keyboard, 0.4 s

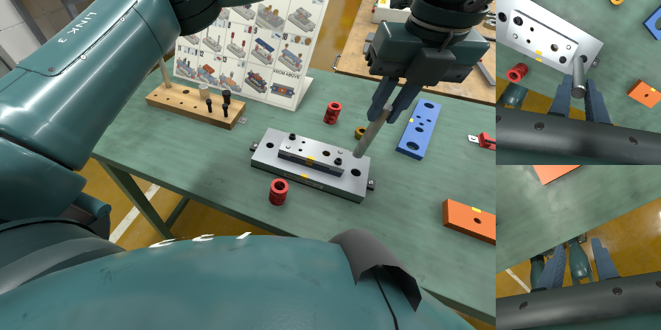R 357 263 72, 0 100 0, 79 0 -61, 36. L 215 232 286, -1 100 1, 99 1 -16, 18. Base. Head 24 52. Camera 410, 0 79 61, 100 0 0

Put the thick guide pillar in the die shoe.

L> d10 f31 s8 x18
